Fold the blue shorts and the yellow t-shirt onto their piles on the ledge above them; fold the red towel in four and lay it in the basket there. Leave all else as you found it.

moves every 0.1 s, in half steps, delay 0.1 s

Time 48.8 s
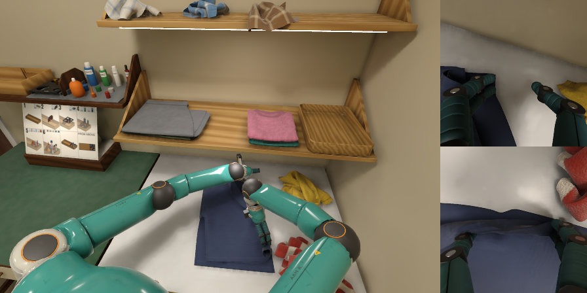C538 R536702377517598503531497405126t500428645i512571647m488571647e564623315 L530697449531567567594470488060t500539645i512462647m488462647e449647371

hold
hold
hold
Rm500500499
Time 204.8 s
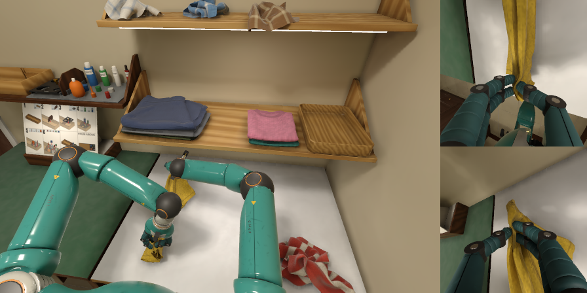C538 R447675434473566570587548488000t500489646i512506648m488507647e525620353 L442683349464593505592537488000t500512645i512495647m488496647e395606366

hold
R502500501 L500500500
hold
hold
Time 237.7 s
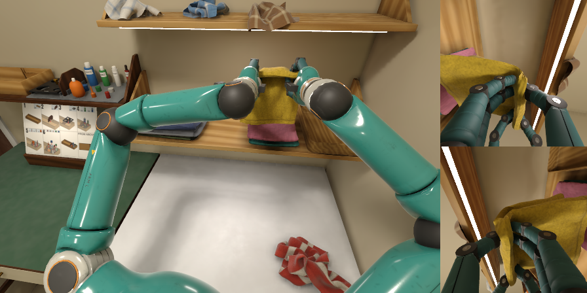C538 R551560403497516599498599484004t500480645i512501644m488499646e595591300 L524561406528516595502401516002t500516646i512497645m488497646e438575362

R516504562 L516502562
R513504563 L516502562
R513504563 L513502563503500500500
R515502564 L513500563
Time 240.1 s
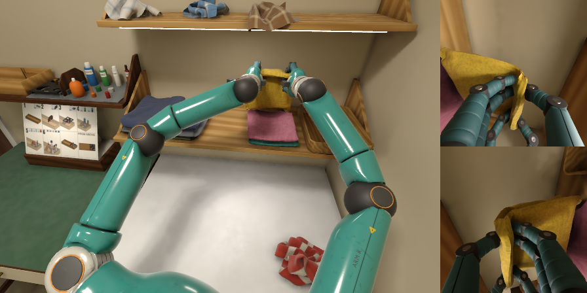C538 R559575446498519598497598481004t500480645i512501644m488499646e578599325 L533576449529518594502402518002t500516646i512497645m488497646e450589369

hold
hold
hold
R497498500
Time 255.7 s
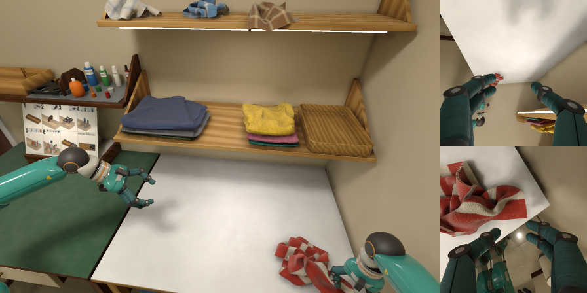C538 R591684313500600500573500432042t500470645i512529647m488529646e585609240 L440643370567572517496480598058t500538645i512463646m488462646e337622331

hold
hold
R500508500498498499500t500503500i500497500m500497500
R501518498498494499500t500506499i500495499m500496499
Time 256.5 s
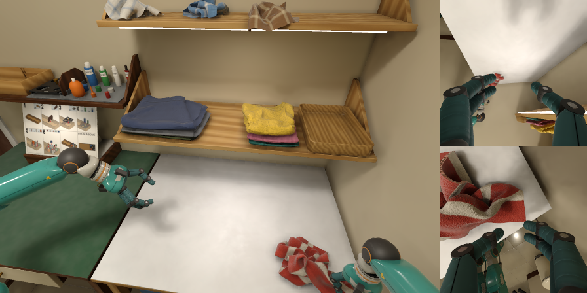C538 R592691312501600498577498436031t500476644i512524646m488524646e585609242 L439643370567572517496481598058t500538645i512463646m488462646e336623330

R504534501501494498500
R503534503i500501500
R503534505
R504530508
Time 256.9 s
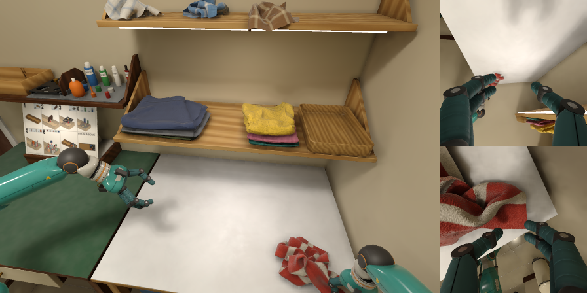C538 R593698312502600499579498439036t500473646i512526647m488526647e586609245 L439643370567572517496481598058t500538645i512463646m488462646e336623330

R504524511
R502520510
R502512504
hold
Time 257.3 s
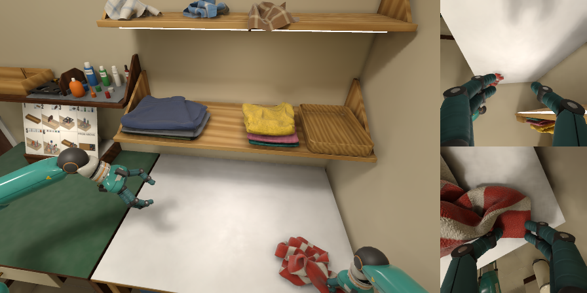C538 R593703314502600499579498438036t500473646i512526647m488526647e587611249 L440643370567572517496481598058t500538645i512463646m488462646e336623330

hold
R500504500
R500508500
hold
Rt500499500
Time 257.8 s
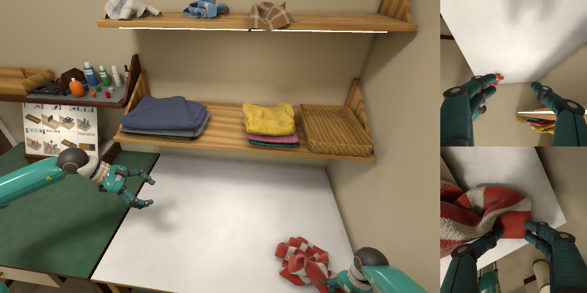C538 R593704314502600499579498438036t500474645i512526647m488526647e587611249 L439643370567572517496481598058t500538645i512463646m488462646e336623330

hold
Ri500499500
Rt500503500i500495500m500495500
R500506500498498499500t500504500
Ri500495500m500495500
Rt500504500i500495500m500495500
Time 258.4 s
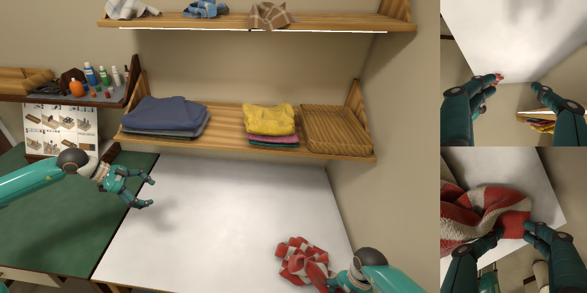C538 R593704314502600499579498439030t500476645i512523647m488523647e587611249 L439643370567572517496481598058t500538645i512463646m488462646e336623330

Rt500504501i500495500m500495500
Ri500495500m500495500
R501506498498500499500t500504500i500495500m500495500
R501506498497500497500t500505500i500495500m500495500
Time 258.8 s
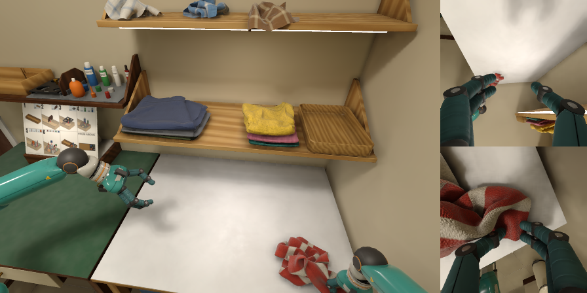C538 R593704315502600499579498439022t500479646i512518647m488517647e587611249 L439643370567572517496481598058t500538645i512463646m488462646e336623330

Rt500505500i500495500m500495500
Rt500505500i500495500m500495500
R501506498497502497500t500505500i500495500m500495500
Rt500505500i500495500m500495500
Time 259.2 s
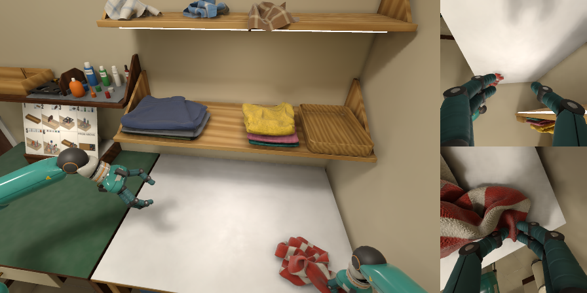C538 R593704315503600498579496439011t500484645i512512647m488512647e587611250 L439643370567572517496481598058t500538645i512463646m488462646e336623330

R500506497497500497500t500505500i500494500m500494500
R500506497497500497500t500505500i500494500m500494500
R500508497497500497500t500505500i500494499m500494499
Rt500500499i500493499m500493499
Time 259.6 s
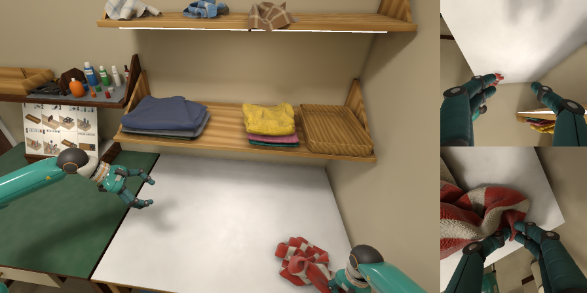C538 R593703315505600497579494439003t500488646i512508648m488507648e587611251 L439643370567572517496481598058t500538645i512463646m488462646e336623330

Rt500500499i500492499m500493499
Rt500506497i500494497m500495497
Rt500518493i500487493m500488494
Rt500528486i500480488m500481489
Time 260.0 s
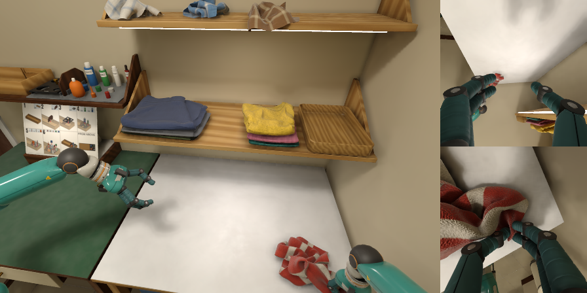C538 R594704314506600497579493439001t500487645i512505647m488504647e587611251 L439643370567572517496481598058t500538645i512463646m488462646e336623330

Rt500529484i500478487m500479488
R501506498
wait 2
R501488498500498500500
R501468498502498501500
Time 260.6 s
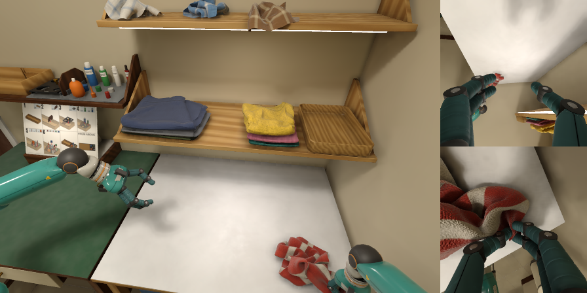C538 R593703315506600496579493439000t500490645i512505647m488504646e587611251 L439643370567572517496481598058t500538645i512463646m488462646e336623330

R499456502504498501500
R497450503504496501500
R499446504504496501500e496500476
R498446506504496501500
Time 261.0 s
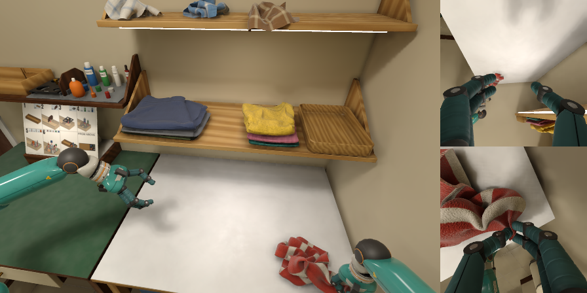C538 R593694315505600499581496441000t500490645i512505647m488504646e586609246 L439643370567572517496481598058t500538645i512463646m488462646e336623330

R495444506504494501500
R494442508504494501500
R494438508504496501500
R494436508506494499500
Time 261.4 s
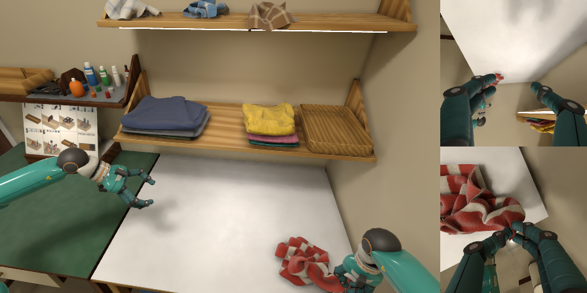C538 R592681316504600503583498444000t500490645i512505647m488504646e585609242 L439643370567572517496481598058t500538645i512463646m488462646e336623330

R491436511508492499500
R488436511511492496500
R483434515512492495500e499506489
R478432518514492493500
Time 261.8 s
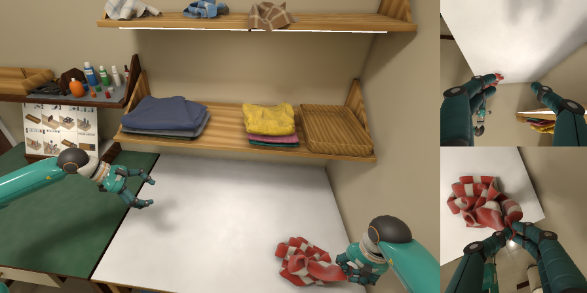C538 R590666319506599511586500449000t500490645i512505647m488504646e584608239 L440643370567572517496481598058t500538645i512463646m488462646e336623330

R472432521514490493500
R467432525514490493500
R463432529514490493500
R460432530515490494500
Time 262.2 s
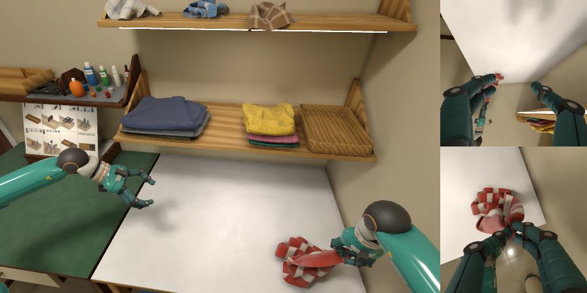C538 R583651324510597522589501455000t500490645i512505647m488503646e584609238 L440643370567572517496481598058t500538645i512463646m488462646e336623330

R458430530515490494500
R455430530516490493500
R452432530516490493500
R453434529515490491500
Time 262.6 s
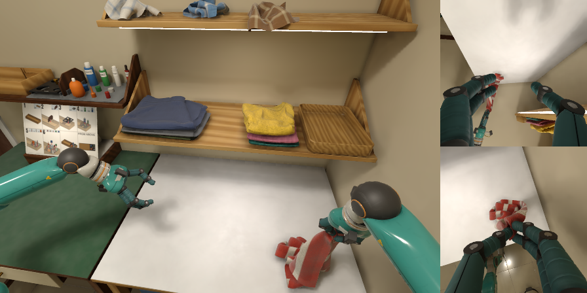C538 R574636331513593534593501462000t500490645i512505647m488503646e585608243 L440643370567572517496481598058t500538645i512463646m488462646e336623330

R455434530515490494500
R453436529517490495500
R450436529518490497500
R448438529518490497500
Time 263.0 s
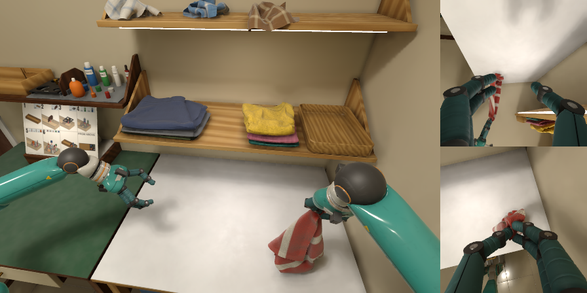C538 R563621337515588546595500469000t500490645i512505647m488503646e586607252 L440643370567572517496481598058t500538645i512463646m488462646e336622330

R448440529518492497500
R446442531517492495500
R445444530517492495500e490482554
R445446530518492497500
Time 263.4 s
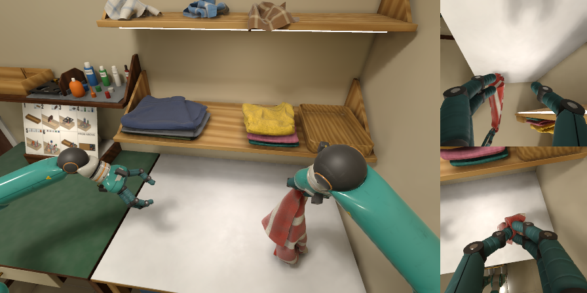C538 R552608344514580558597501476000t500490645i512505647m488503646e585605264 L440643370567572517496481598058t500538645i512463646m488462646e336622330

R444444527518492497500
R447446527517492495500
R449448525517492495500
R453448523517492495500
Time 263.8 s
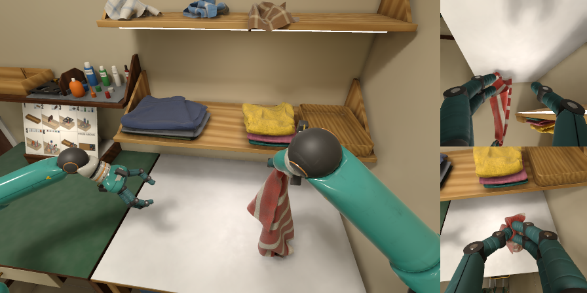C538 R540595350512572569598501482000t500490645i512505647m488503646e582600276 L440643370567572517496481598058t500538645i512463646m488462646e336623330

R454448522517492495500
R455450520515492497500
R458450517517492498500
R460452517517492498500
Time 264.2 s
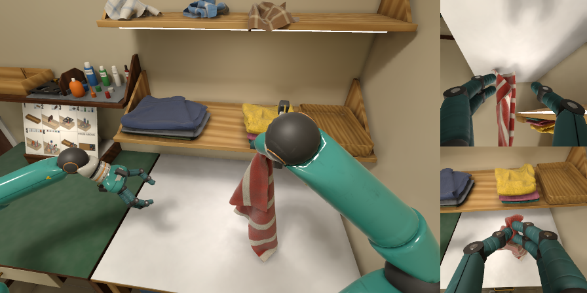C538 R529584355510563577599500487000t500490645i512505647m488503646e576595285 L440643370567572517496481598058t500538645i512463646m488462646e336623330

R465452515517492498500
R465454515516492500500
R466456513516492500500
R467458512514492499500
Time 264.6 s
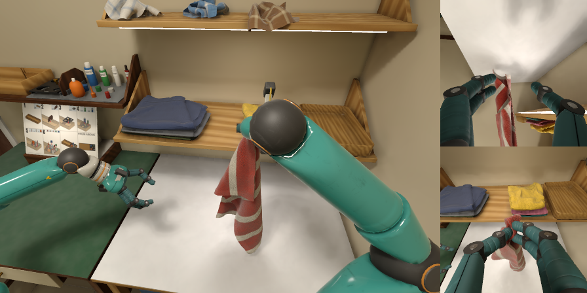C538 R521573358505553585600501493000t500490645i512505647m488503646e572592290 L440643370567572517496481598058t500538645i512463646m488462646e336623330

R471462510514492499500
R471462510514494499500
R474464510511494499500
R477470509510494500500
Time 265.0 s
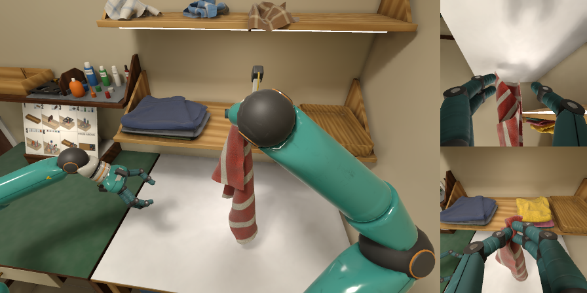C538 R514564361501544590600500499000t500490645i512505647m488503646e568589294 L440643370567572517496481598058t500538645i512463646m488462646e336623330

R488482505507498501500
Re499494494
hold
hold
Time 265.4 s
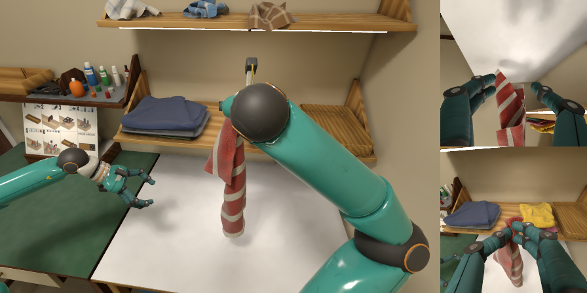C538 R512561362500541591600500500000t500490645i512505647m488503646e566587295 L440643371567572517496481598058t500538645i512463646m488462646e336623330

hold
hold
hold
hold
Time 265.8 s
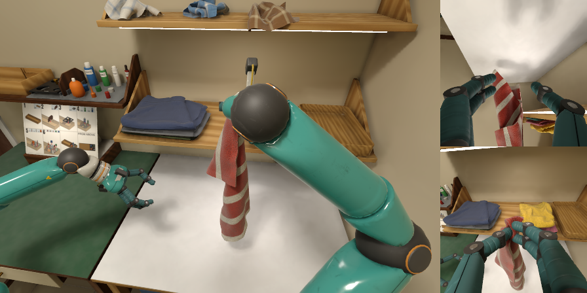C538 R512561362500541591600500500000t500490645i512505647m488503646e566587295 L439643371567572517496481598058t500538645i512463646m488462646e336623330

hold
hold
hold
hold
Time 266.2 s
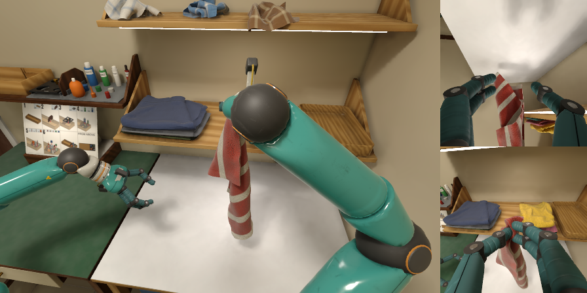C538 R512561362500541591600500500000t500490645i512505647m488503646e566587295 L440643370567572517496481598058t500538645i512463646m488462646e336623330

hold
hold
hold
hold
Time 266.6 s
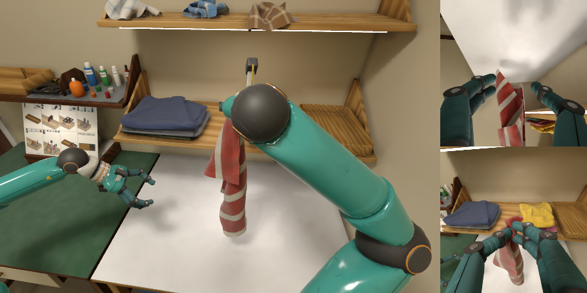C538 R512561362500541591600500500000t500490645i512505647m488503646e566587295 L440643370567572517496481598058t500538645i512463646m488462646e336623330

hold
hold
hold
hold
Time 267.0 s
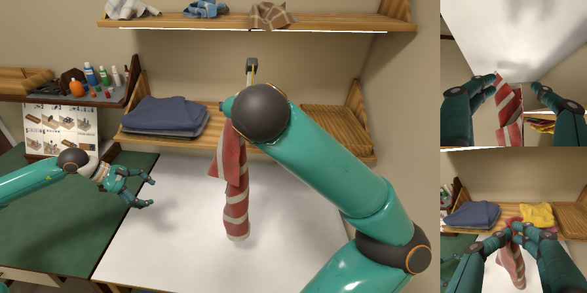C538 R512561362500541591600500500000t500490645i512505647m488503646e566587295 L440643370567572517496481598058t500538645i512463646m488462646e336623330

hold
hold
hold
hold
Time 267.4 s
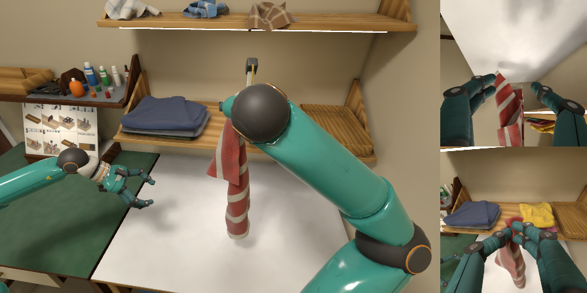C538 R512561362500541591600500500000t500490645i512505647m488503646e566587295 L440643370567572517496481598058t500538645i512463646m488462646e336623330

hold
hold
L516504508499502494500t500495500i500505500m500505500
L533506517497502487500
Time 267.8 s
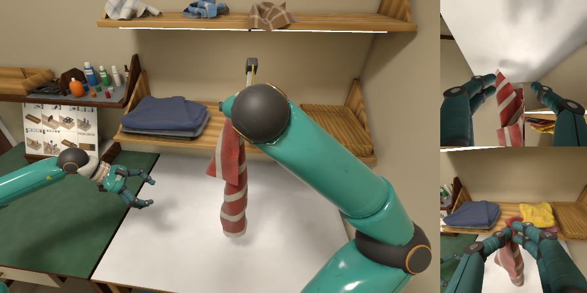C538 R512561362500541591600500500000t500490645i512505647m488503646e566587295 L440643371568572517496481598058t500538645i512463646m488462646e336623330

R502502501 L543510523494502485500t500495500i500505500m500505500
L549510525495502483500t500499500i500501500m500501500
L555512527495502481500t500493499i500505499m500505499
L560514528494504479500t500498500i500502500m500503500
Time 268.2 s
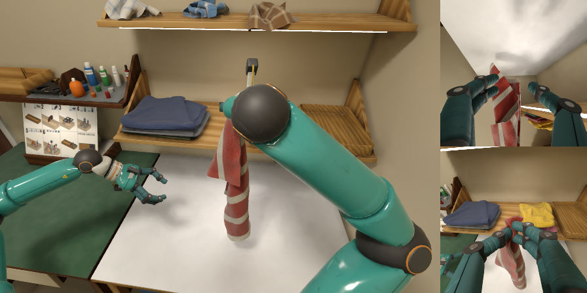C538 R512561362500541591600500500000t500490645i512505647m488503646e566587295 L450645376576563513496485599049t500533645i512468647m488467646e341628336

L565516528495504478500t500494499i500505499m500505499
L569518526493502477500t500502501i500500501m500500501
L571520524493502477500t500502501
L572520523493504477500
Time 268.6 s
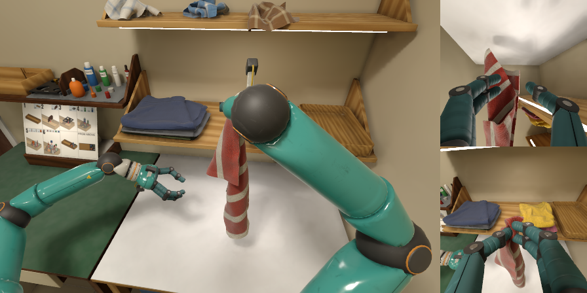C538 R512561362500541591600500500000t500490645i512505647m488503646e566587295 L465649382586550508496491599042t500530645i512471646m488470646e351637343

L572520520493504477500i500499500
L570520516495502478500
L567520513495502481500
L565520512495502483500
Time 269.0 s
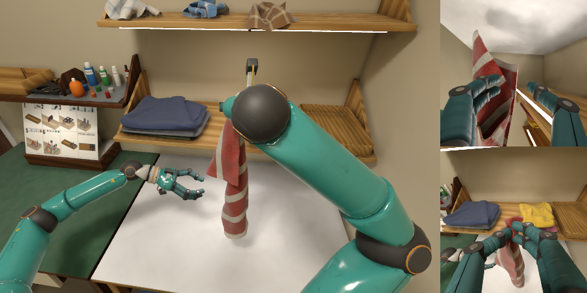C538 R512561362500541591600500500000t500490645i512505647m488503646e566587295 L481653386594535504498496600045t500531646i512469647m488469647e363649347

L561518511496502486500
L555518509497502487500
L547516505497500487500
L540514502498500490500
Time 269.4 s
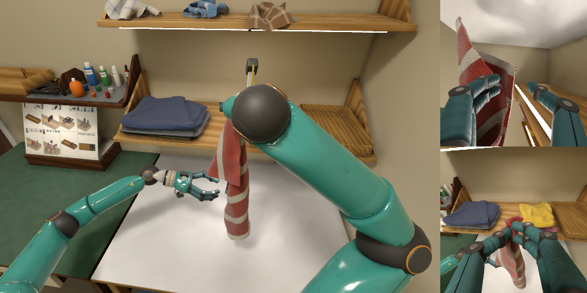C538 R512561362500541591600500500000t500490645i512505647m488503646e566587295 L494657389597524501499499600045t500531646i512469647m488469647e376657349

L523508501
L507502501
hold
hold
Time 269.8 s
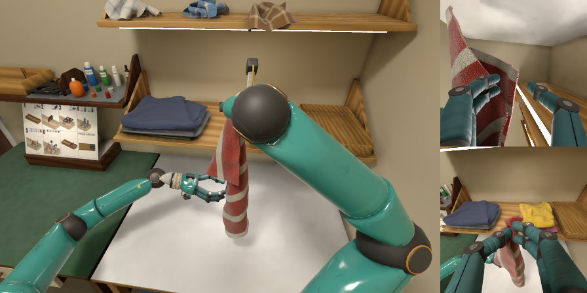C538 R512561362500541591600500500000t500490645i512505647m488503646e566587295 L498658389598521501499500600045t500531646i512469647m488469647e381661349

L500500500
hold
hold
hold
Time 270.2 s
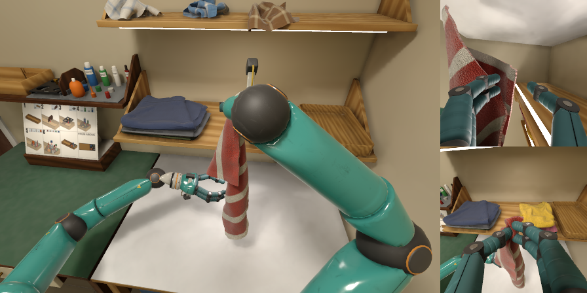C538 R512561362500541591600500500000t500490645i512505647m488503646e566587295 L498658389598521501499500600045t500531646i512469647m488469647e381660349

hold
hold
hold
hold
hold
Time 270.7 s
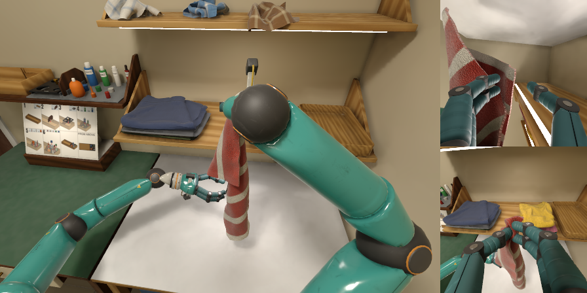C538 R512561362500541591600500500000t500490645i512505647m488503646e566587295 L498658389598521501499500600045t500531646i512469647m488469647e381660349

hold
hold
hold
hold
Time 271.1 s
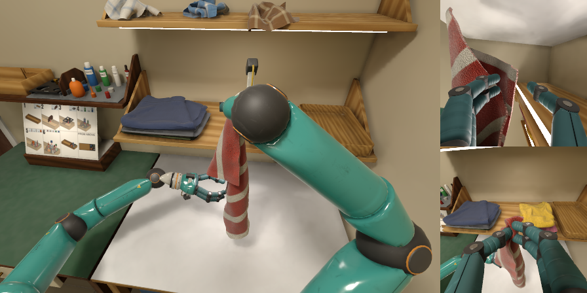C538 R512561362500541591600500500000t500490645i512505647m488503646e566587295 L498658389598521501499500600045t500531646i512469647m488469647e381660349

hold
hold
L508502499498502499500t500495500i500505500m500506500
L517504498500504497500
L523504501500506497500t500495500i500505500m500506500
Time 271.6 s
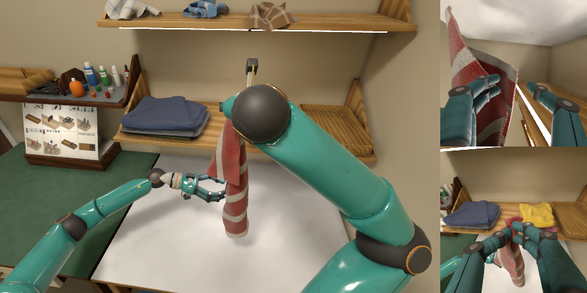C538 R512561362500541591600500500000t500490645i512505647m488503646e566587295 L498658389598521500500500600043t500530646i512470647m488471647e381661349

L526506500500506497500t500496499i500503499m500503499
L528506500500506497500t500491497i500507498m500507498
L527506499500508497500t500499500i500502500m500501500
L524504499501506498500
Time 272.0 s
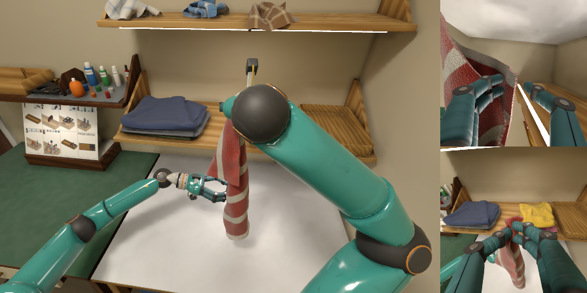C538 R512561362500541591600500500000t500490645i512505647m488503646e566587295 L504659389598519496504500600030t500523645i512476646m488477646e388663349

L518504500501504498500i500498501
L511502499
Lm500499500
hold
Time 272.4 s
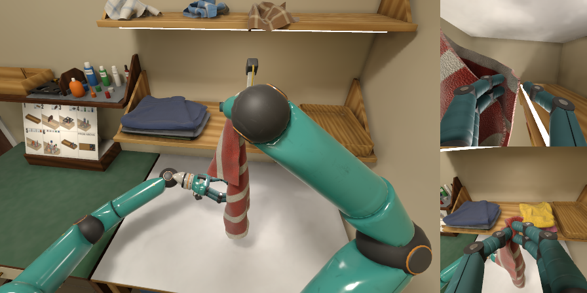C538 R512561362500541591600500500000t500490645i512505647m488503646e566587295 L508660389598517492508500600030t500524645i512476646m488477647e394663349

hold
hold
hold
hold
